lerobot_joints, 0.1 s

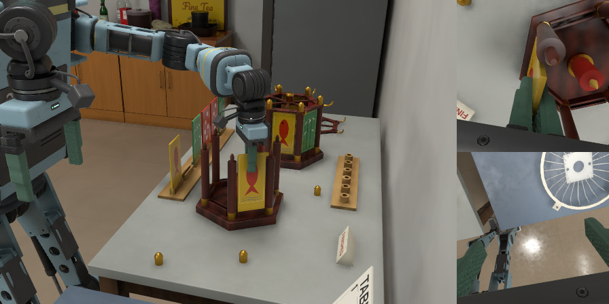R joints -17 128 27 105 121 -77 29, 412 -380 372, 0 0 -100, 0 -100 0, 110. L joints 91 15 -87 57 83 -84 -107, 591 125 171, 2 -2 -100, -52 85 -3, 4. Torso joints 509. Base. Camera 838 -898 690, -26 87 -42, 96 29 0
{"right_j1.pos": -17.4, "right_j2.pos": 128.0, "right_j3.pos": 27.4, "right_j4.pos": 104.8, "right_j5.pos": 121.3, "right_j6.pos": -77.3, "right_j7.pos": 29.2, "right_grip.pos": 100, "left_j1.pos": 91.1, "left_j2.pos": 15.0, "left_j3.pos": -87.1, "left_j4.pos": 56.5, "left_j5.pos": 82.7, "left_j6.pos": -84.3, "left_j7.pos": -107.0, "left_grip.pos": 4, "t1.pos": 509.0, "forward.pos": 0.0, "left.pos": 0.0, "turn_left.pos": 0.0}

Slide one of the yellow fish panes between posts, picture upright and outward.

{"right_j1.pos": -17.5, "right_j2.pos": 128.1, "right_j3.pos": 27.4, "right_j4.pos": 104.7, "right_j5.pos": 121.4, "right_j6.pos": -77.3, "right_j7.pos": 29.2, "right_grip.pos": 100, "left_j1.pos": 90.7, "left_j2.pos": 15.2, "left_j3.pos": -87.1, "left_j4.pos": 56.6, "left_j5.pos": 82.5, "left_j6.pos": -84.1, "left_j7.pos": -107.1, "left_grip.pos": 0, "t1.pos": 508.9, "forward.pos": 0.1, "left.pos": 0.0, "turn_left.pos": 0.0}
